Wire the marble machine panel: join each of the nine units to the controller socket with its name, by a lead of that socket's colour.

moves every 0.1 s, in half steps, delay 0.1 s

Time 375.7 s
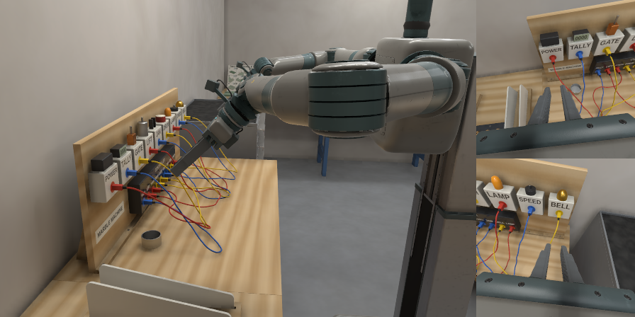C518 R480584668430571507509500600024e609528686 L465580464429570506509500600024e538522380

hold
hold
hold
hold
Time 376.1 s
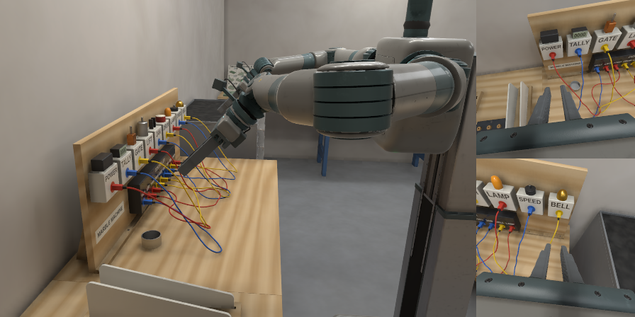C518 R480584668430571507509500600024e609528686 L467580464430571506509500600024e539522378

L504498499
hold
hold
hold
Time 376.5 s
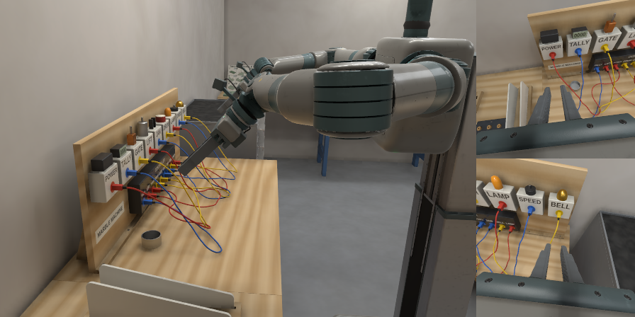C518 R480584668430571507509500600024e609528686 L468580464430571506509500600024e539522378

hold
hold
hold
hold
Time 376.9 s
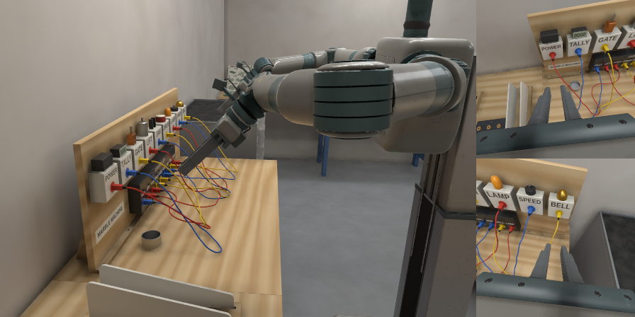C518 R480584668430571507509500600024e609528686 L468580464430571506509500600024e539522378

done
